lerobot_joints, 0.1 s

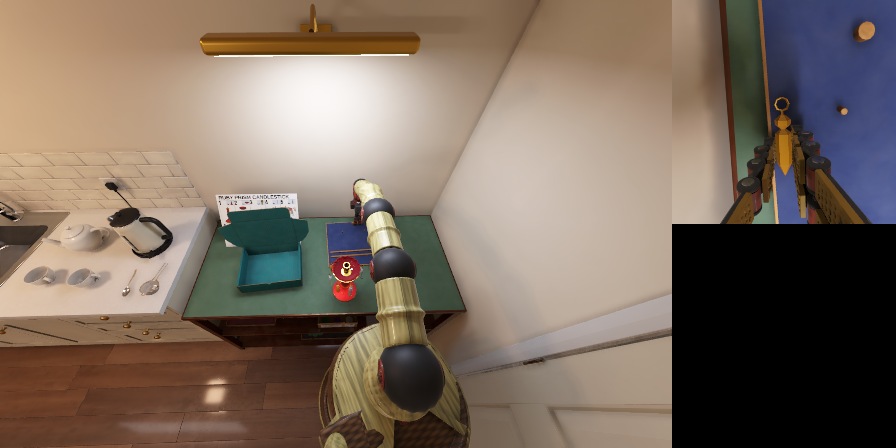R joints 21 83 6 36 0 55 -92, 796 -285 33, 0 0 -100, -95 32 0, 16. Torso joints 414. Base. Camera 54 158 1080, 58 -24 -78, -38 -93 0
{"j1.pos": 20.5, "j2.pos": 82.5, "j3.pos": 6.1, "j4.pos": 36.1, "j5.pos": 0.3, "j6.pos": 54.9, "j7.pos": -92.2, "grip.pos": 12, "t1.pos": 414.2, "forward.pos": 0.0, "left.pos": 0.0, "turn_left.pos": 0.0}

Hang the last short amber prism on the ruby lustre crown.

{"j1.pos": 20.9, "j2.pos": 78.4, "j3.pos": 7.9, "j4.pos": 39.9, "j5.pos": 1.3, "j6.pos": 53.8, "j7.pos": -90.7, "grip.pos": 0, "t1.pos": 414.3, "forward.pos": 0.0, "left.pos": 0.0, "turn_left.pos": 0.0}
